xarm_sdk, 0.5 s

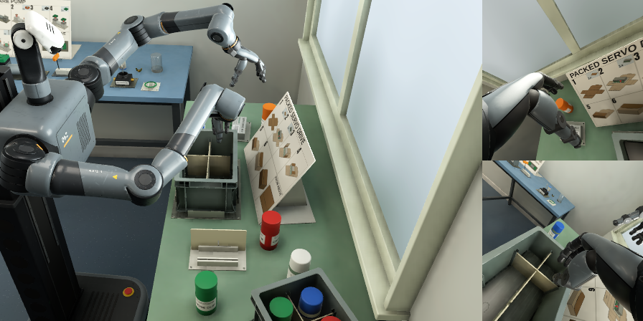R 520 210 1056, -4 6 -100, -22 97 7, 24, tips 17 26 124, 25 67 125, 6 67 125, -14 67 121. L 603 391 1173, 0 1 -100, -87 -50 0, 96, tips 17 13 122, 29 -106 123, 6 -107 125, -18 -107 121. Base. Camera 649 -1011 1894, -3 79 -61, 100 7 4
right.set_servo_cartesian([519.8, 209.5, 1055.6, 176.2, -1.7, -166.9])
right.set_gripper_position(216)
right.move_thumb(17.0, 26.2, 124.0)
right.move_index(25.3, 67.0, 124.8)
right.move_middle(5.6, 67.1, 124.7)
right.move_ring(-14.4, 67.0, 120.5)
left.set_servo_cartesian([603.0, 391.0, 1173.0, -180.0, 0.4, -60.1])
left.set_gripper_position(850)
left.move_thumb(16.9, 12.6, 122.0)
left.move_index(29.1, -106.0, 123.5)
left.move_middle(5.6, -106.9, 124.6)
left.move_ring(-18.0, -107.0, 121.0)
base.move(0.0, 0.0, 0.0)

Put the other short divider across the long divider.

right.set_servo_cartesian([544.4, 95.7, 1071.9, 177.5, -1.3, -167.1])
right.set_gripper_position(215)
right.move_thumb(17.1, 25.9, 123.6)
right.move_index(25.4, 67.8, 124.9)
right.move_middle(5.6, 66.7, 124.7)
right.move_ring(-14.6, 67.1, 120.5)
left.set_servo_cartesian([603.3, 389.9, 1173.3, -180.0, 0.5, -60.1])
